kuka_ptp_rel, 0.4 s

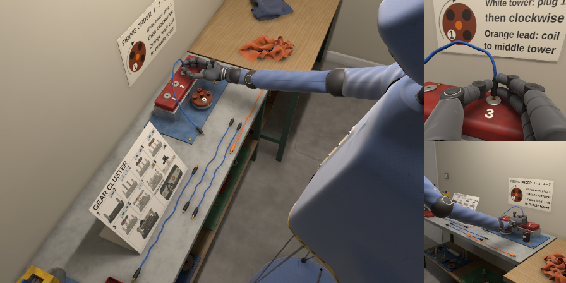R joints 37 30 -54 53 8 27 139, 1084 -257 927, 85 53 1, 53 -85 1, 6, tips 0 -16 175, 15 10 177, -15 14 178. Torso joints 923. Base. Camera 2 592 2148, 43 -41 -80, -69 -72 -1

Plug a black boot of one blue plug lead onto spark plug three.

PTP_REL {A1 -0.01, A2 -0.24, A3 0.04, A4 -0.62, A5 0.01, A6 0.43, A7 -0.09}
GRIP(0.0)
